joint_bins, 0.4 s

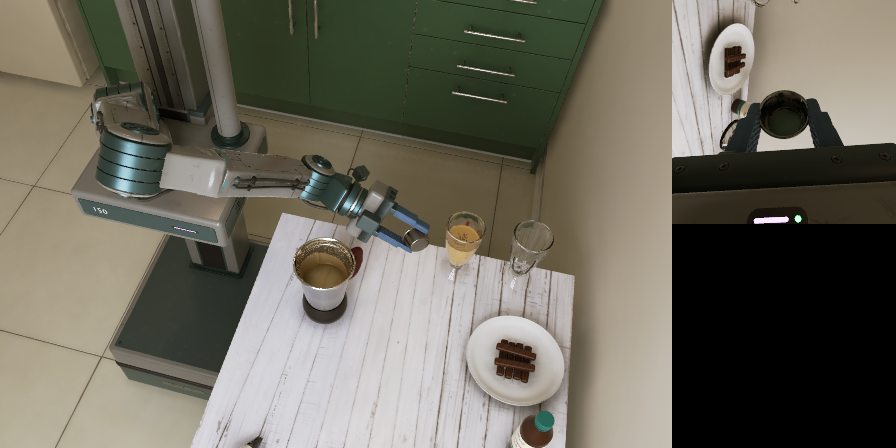R joints -31 56 65 123 18 -51 12, 151 616 256, 11 93 -36, -29 37 88, 45. Torso joints 545. Camera 862 646 1259, -57 -15 -81, -26 97 0

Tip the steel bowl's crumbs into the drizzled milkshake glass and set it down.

198 148 153 146 130 153 175 82 129
